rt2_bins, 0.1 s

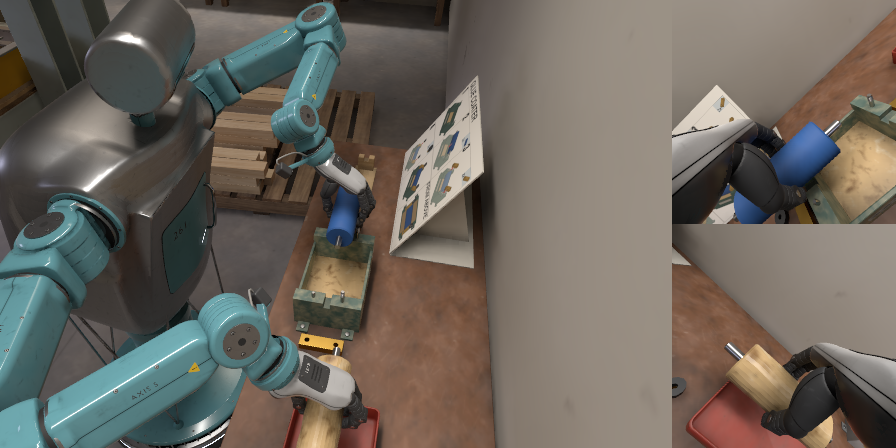R 525 -333 137, 0 1 -100, 100 0 0, 43, tips 15 16 124, 24 74 125, 7 74 125. L 478 81 139, 0 0 -100, -100 0 0, 44, tips 15 -17 124, 24 -77 125, 6 -76 126. Base. Camera 581 -613 767, -13 72 -68, 98 19 2

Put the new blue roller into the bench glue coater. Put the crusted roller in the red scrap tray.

0 129 116 122 128 128 128 180 128 128 128 128 128 128 128 128 128 128 110 126 128 128 128 177 128 128 128 128 128 128 128 128 128 128 128 128
